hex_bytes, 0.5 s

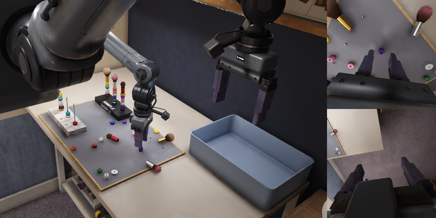R 176 306 573, 0 100 0, 63 0 -78, 94. L -33 732 1029, -1 100 0, -36 0 -93, 38. Base. Camera 792, 4 49 87, 100 -7 0

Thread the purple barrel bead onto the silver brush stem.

8008008008008008000008067F792680080080098E800800800
